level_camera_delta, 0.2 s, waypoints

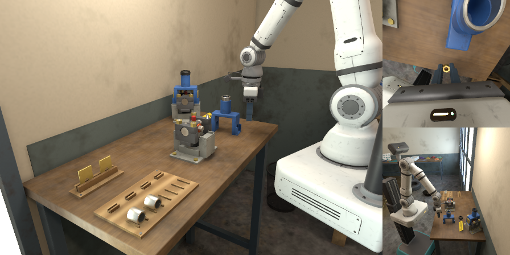R 214 325 955, 1 100 1, 22 -1 97, 16. Base. Camera 407, -1 36 93, 100 2 0

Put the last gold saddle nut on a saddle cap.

R474485483499450500484 B500500500
